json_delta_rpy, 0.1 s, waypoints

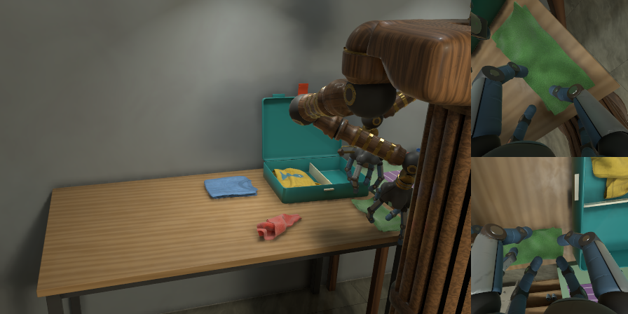R 566 -109 98, 0 0 -100, 57 -82 0, 74, tips 0 -60 179, 35 0 179, 0 34 179, -35 0 179. L 399 -116 35, 36 0 -93, -1 -100 0, 50, tips 0 12 179, 70 0 179, 0 -57 179, -115 0 177. Base. Camera -897 902 872, 89 -28 -37, -29 -96 3

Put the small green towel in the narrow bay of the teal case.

{"right": {"position": {"x": 0.1, "y": -0.1, "z": 0.1}, "thumb": {"thumb_x": 0.0, "thumb_y": -0.2, "thumb_z": -0.7}, "index": {"index_x": 0.7, "index_y": 0.0, "index_z": -0.4}, "middle": {"middle_x": 0.0, "middle_y": 0.7, "middle_z": -0.5}, "ring": {"ring_x": 0.3, "ring_y": 0.0, "ring_z": -0.1}}, "left": {"position": {"x": -1.2, "y": -0.4, "z": -8.3}, "rotation": {"roll": -0.1, "pitch": 0.0, "yaw": -0.1}, "thumb": {"thumb_x": 0.0, "thumb_y": 0.2, "thumb_z": 0.1}, "index": {"index_x": -0.4, "index_y": 0.0, "index_z": 0.0}, "middle": {"middle_x": 0.0, "middle_y": -0.1, "middle_z": -0.1}, "ring": {"ring_x": 0.7, "ring_y": 0.0, "ring_z": -0.5}}}
